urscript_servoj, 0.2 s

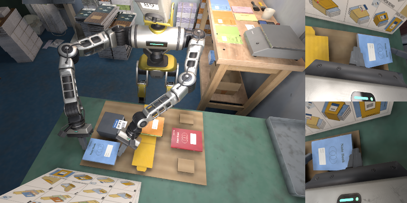R joints 97 47 -120 73 -83 35 26, 632 -319 47, 53 14 -84, 4 -99 -14, 0. L joints 81 -7 -101 44 -108 31 51, 646 -136 44, 57 -46 -68, -33 -89 32, 0. Torso joints 353. Base. Camera 847 43 790, -58 -5 -81, -9 100 0
servoj([1.6976, 0.8267, -2.0943, 1.2686, -1.4573, 0.6158, 0.4488]) # right
rq_move(255) # right
servoj([1.4051, -0.1222, -1.7653, 0.7660, -1.8813, 0.5479, 0.8873]) # left
rq_move(255) # left
set_torso([0.353])
set_base([0.000, 0.000, 0.0000])

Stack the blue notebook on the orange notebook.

servoj([1.7410, 0.8328, -2.0838, 1.2897, -1.4536, 0.6617, 0.4561]) # right
servoj([1.4456, -0.1114, -1.7483, 0.8060, -1.8707, 0.5806, 0.8980]) # left
rq_move(254) # left
set_base([0.000, 0.000, -0.0001])
